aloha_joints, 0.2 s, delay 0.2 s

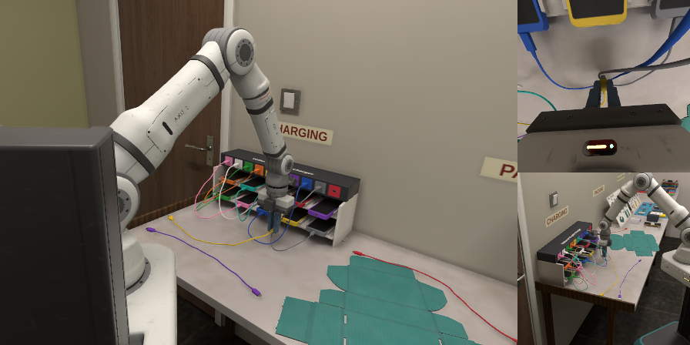R joints 55 44 104 -1 32 -5, 362 -438 56, -1 0 -100, -77 -64 1, 11. Torso joints 594. Base. Camera -480 -135 537, 91 -26 -31, -25 -97 7
[0.965, 0.769, 1.819, -0.013, 0.554, -0.081, 0.10, 0.594, 0.000, 0.000, 0.000]

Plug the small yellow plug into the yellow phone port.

[0.956, 0.870, 1.599, -0.010, 0.668, -0.076, 0.00, 0.594, 0.000, 0.000, 0.000]
